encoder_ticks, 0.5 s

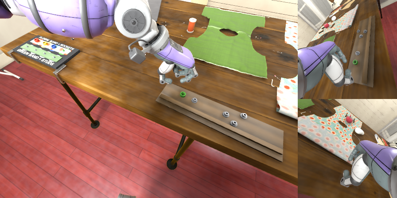R joints 145 128 -94 120 -103 73 -167, 297 -550 80, 0 -1 -100, 93 -36 0, 19, tips 17 23 106, 17 71 108, 6 43 74, -10 40 66. L joints 135 37 -108 112 97 -38 -3, 469 -10 44, 1 -3 -100, -27 96 -3, 12, tips 17 -28 106, 18 -66 108, 7 -44 74, -10 -40 66. Torso joints 336. Base. Head 11 55. Camera 182 14 355, 56 11 -82, 20 -98 0
3696,3499,982,3410,871,2875,145,19,17,23,106,17,71,108,6,43,74,-10,40,66,3585,2473,822,3325,3152,1613,2017,12,17,-28,106,18,-66,108,7,-44,74,-10,-40,66,336,0,0,2048,2178,2674

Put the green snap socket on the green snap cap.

3696,3499,983,3409,873,2875,144,19,17,23,107,16,71,108,6,43,75,-10,40,65,3538,2412,823,3291,3143,1636,1976,12,17,-28,106,17,-66,107,7,-43,74,-10,-40,66,336,0,0,2048,2178,2674
